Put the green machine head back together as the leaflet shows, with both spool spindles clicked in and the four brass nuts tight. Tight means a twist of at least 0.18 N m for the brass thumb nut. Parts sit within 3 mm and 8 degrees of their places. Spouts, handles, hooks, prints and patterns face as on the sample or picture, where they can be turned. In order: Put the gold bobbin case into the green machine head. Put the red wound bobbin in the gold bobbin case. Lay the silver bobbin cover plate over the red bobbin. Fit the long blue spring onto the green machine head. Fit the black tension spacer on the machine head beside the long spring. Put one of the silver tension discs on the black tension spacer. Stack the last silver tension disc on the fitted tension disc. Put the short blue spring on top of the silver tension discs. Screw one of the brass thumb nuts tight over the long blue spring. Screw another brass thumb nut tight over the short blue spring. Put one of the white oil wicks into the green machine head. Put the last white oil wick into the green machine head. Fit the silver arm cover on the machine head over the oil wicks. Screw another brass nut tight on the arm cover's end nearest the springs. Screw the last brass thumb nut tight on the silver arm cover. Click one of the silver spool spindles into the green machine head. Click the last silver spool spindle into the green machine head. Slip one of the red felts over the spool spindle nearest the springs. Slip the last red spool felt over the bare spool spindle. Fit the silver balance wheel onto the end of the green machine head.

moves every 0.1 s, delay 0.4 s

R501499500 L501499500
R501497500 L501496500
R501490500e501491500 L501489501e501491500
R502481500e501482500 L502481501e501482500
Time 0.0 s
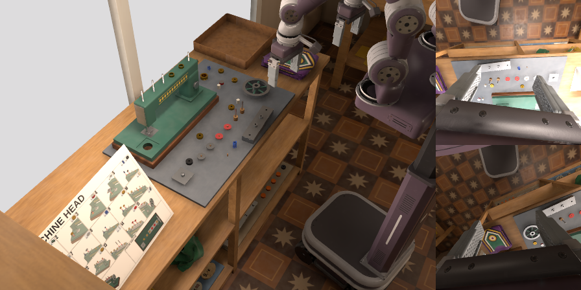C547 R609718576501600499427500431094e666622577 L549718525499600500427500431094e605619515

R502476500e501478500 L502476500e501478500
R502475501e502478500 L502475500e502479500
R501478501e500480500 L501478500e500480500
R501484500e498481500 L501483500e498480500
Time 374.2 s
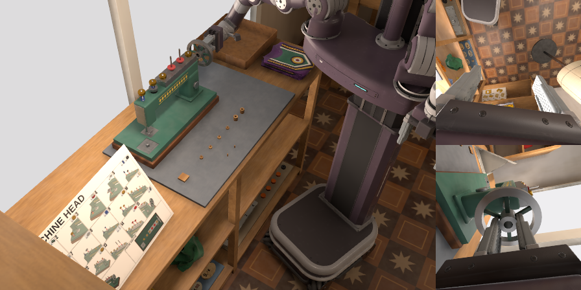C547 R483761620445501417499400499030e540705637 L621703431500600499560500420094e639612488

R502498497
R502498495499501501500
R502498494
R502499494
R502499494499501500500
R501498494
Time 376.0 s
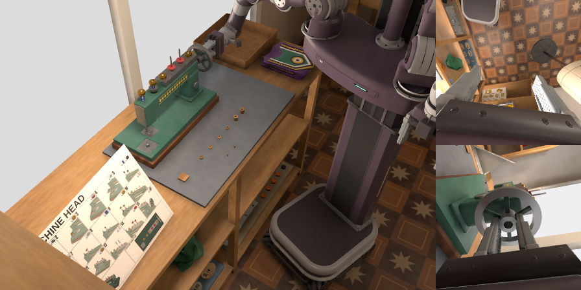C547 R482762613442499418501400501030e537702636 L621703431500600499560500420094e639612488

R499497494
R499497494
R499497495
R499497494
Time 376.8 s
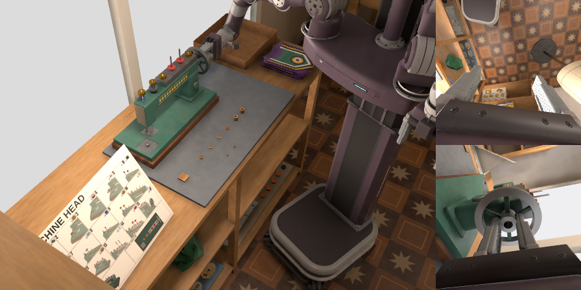C547 R480762609442499418501400501030e535701634 L620703431500600499560499420094e639612488

hold
hold
R501497499500500500521
hold
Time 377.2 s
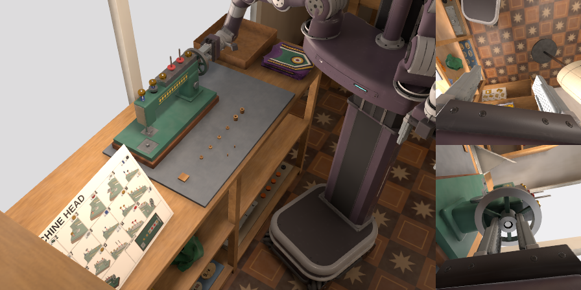C547 R478762607442499418501400501030e533701633 L620703431500600499560499420094e639612488

hold
R501500499
R501500500
R503500502
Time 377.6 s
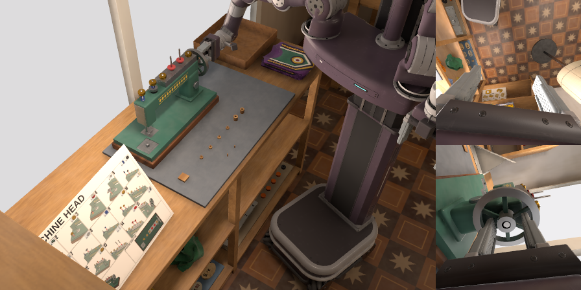C547 R478762607442499418500400500051e533700633 L621703431500600499560500420094e639612488

R506499506
R512498511
R517496515500501500540
R524491513500500500540
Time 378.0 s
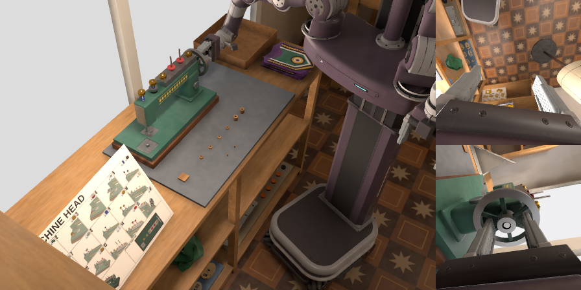C547 R478762607442499418500400501051e533701633 L621703431500600499560500420094e639612488

R530488509500500500529
R530488505
R525489503
R518492501
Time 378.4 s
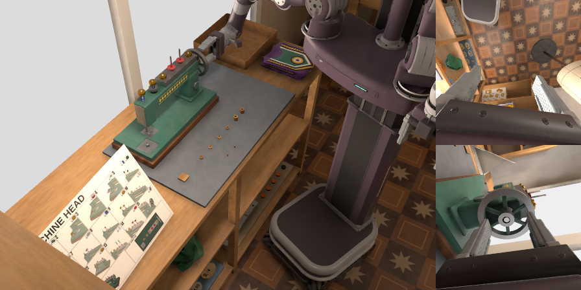C547 R484761613442499419500400501080e537700636 L621703431500600499560500420094e639612488

R511495500
R505497499
hold
hold
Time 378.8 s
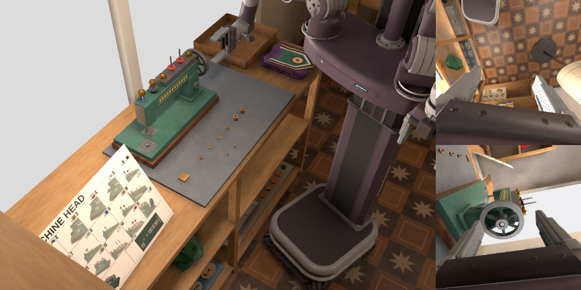C547 R496756615441499419500400501094e543693642 L621703431500600499560500420094e639612488

R501499499
hold
hold
hold
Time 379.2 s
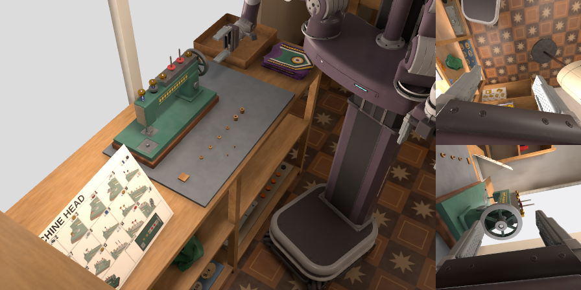C547 R498756615442499419500400501094e544691643 L621703431500600499560500420094e639612488

hold
hold
hold
hold
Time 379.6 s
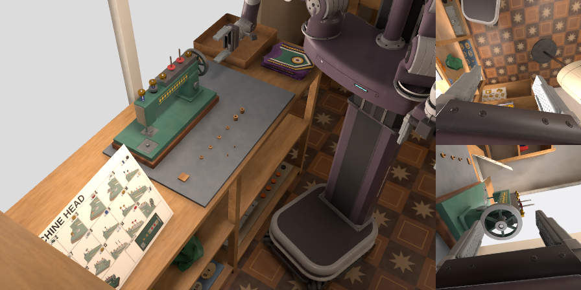C547 R498756615442499419500400501094e544691643 L621703431500600499560500420094e639612488

hold
hold
hold
hold
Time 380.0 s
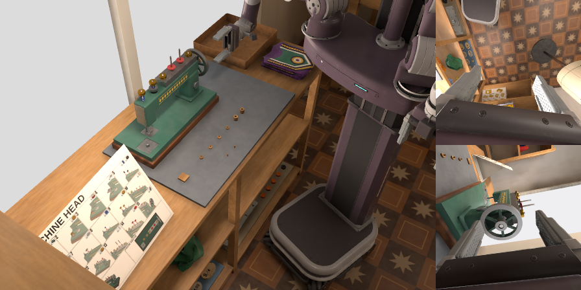C547 R498756615442499419500400501094e544691643 L621703431500600499560500420094e639612488

done
